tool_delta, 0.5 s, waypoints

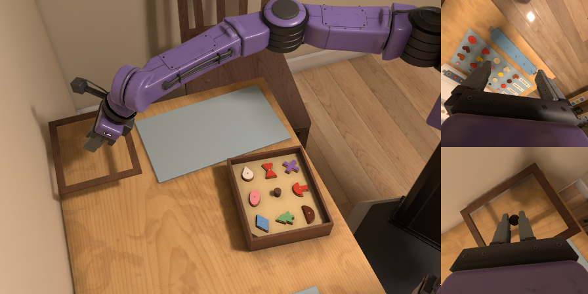R -282 798 624, -57 82 4, 6 0 100, 21. L 318 666 187, 0 100 0, 80 0 -59, 94. Base. Camera 1694, 0 80 61, 100 0 0

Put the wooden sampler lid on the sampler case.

R339464379497500506489 L501500500500500500500 B500500500
